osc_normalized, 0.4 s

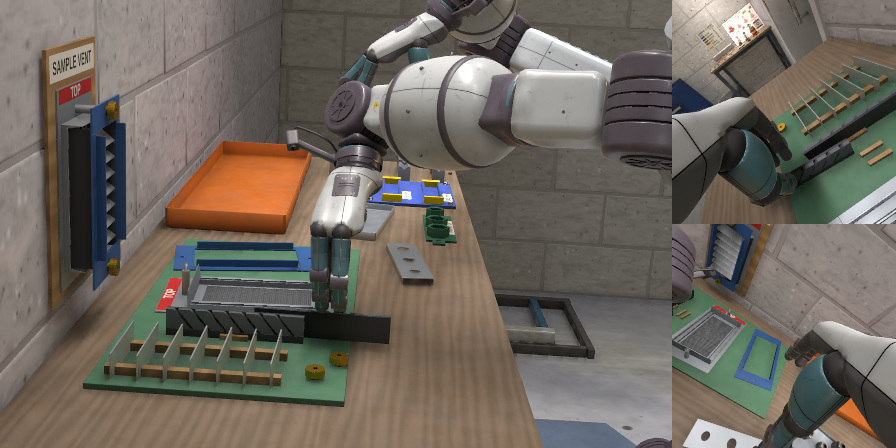R 700 -17 258, 0 0 -100, 100 0 0, 119, tips 21 -14 152, 30 130 154, 6 130 155. L 779 344 73, 0 4 -100, -8 -100 -4, 19, tips 21 -38 153, 30 -78 155, 6 -78 154. Base. Camera 757 1595 512, 2 -96 -26, -100 -3 5

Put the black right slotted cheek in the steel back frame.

[0.000, 0.000, 0.000, 0.000, 0.000, 0.000, -1.00, 0.000, 0.000, 0.000, 0.000, 0.000, 0.000, 0.000, 0.000, 0.000, 0.007, -0.017, -0.072, 0.000, 0.000, 0.000, 0.67, 0.000, 0.000, 0.000, 0.000, 0.000, 0.000, 0.000, 0.000, 0.000, 0.000, 0.000, 0.000]
